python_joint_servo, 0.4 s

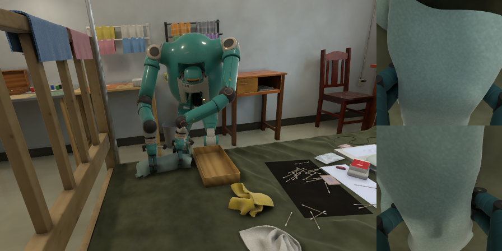R joints 51 20 -19 68 20 -83 4, 508 -203 26, 2 -5 -100, 94 35 0, 54, tips 0 -39 145, 12 31 146, -12 33 146. L joints 71 11 -65 60 43 -63 -95, 449 -76 27, 6 -17 -98, 94 35 -1, 65, tips 0 45 146, 12 -35 146, -12 -39 147. Torso joints 351. Base. Camera 1486 151 597, -94 -14 -32, -12 99 -6
right.servo_j([0.890, 0.349, -0.339, 1.194, 0.353, -1.449, 0.072])
right.gripper.move(0.054)
right.move_thumb(0.000, -0.039, 0.145)
right.move_index(0.012, 0.031, 0.146)
right.move_middle(-0.012, 0.033, 0.146)
left.servo_j([1.232, 0.184, -1.141, 1.052, 0.750, -1.104, -1.661])
left.gripper.move(0.065)
left.move_thumb(0.000, 0.045, 0.146)
left.move_index(0.012, -0.035, 0.146)
left.move_middle(-0.012, -0.039, 0.147)
torso.move(0.351)
base.move(0.000, 0.000, 0.000)

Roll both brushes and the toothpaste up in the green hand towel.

right.servo_j([0.890, 0.349, -0.339, 1.193, 0.353, -1.448, 0.072])
right.gripper.move(0.051)
right.move_thumb(0.000, -0.038, 0.145)
right.move_index(0.012, 0.028, 0.146)
right.move_middle(-0.012, 0.030, 0.146)
left.gripper.move(0.052)
left.move_thumb(0.000, 0.043, 0.146)
left.move_index(0.012, -0.035, 0.147)
left.move_middle(-0.012, -0.035, 0.147)
